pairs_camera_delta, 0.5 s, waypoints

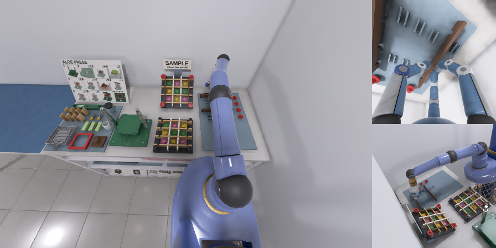R 216 -245 936, 1 47 89, -2 -88 47, 18, tips 0 -17 146, 15 9 147, -15 9 147. Base. Head 1 57. Camera 735, 0 -54 -84

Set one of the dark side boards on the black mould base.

position x=+8 y=-6 z=+16 rotation rx=+0.5 ry=-0.6 rz=+0.0 grip=+1 thumb thumb_x=+0 thumb_y=+0 thumb_z=+1 index index_x=+0 index_y=+0 index_z=+0 middle middle_x=+1 middle_y=+0 middle_z=+0 | base forward=+0 left=+0 turn_left=+0.0
